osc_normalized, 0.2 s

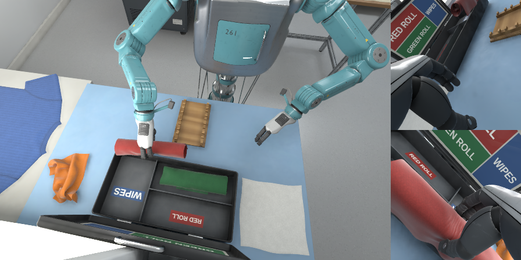R 576 -300 983, 2 0 -100, 100 -1 2, 36, tips 15 19 124, 22 70 125, 4 71 126. L 457 143 947, 10 -10 -99, -70 70 -14, 60, tips 15 -9 124, 22 -84 126, 4 -84 125. Base. Camera 847 -128 1683, -46 -2 -89, -10 99 3

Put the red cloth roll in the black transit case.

[0.000, 0.000, 0.000, 0.000, 0.000, 0.000, 0.55, 0.000, 0.000, 0.000, 0.000, 0.000, 0.000, 0.000, 0.000, 0.000, 0.000, 0.000, 0.000, 0.000, 0.000, 0.000, -0.24, 0.000, 0.000, 0.000, 0.000, 0.000, 0.000, 0.000, 0.000, 0.000, 0.005, 0.029, 0.003]
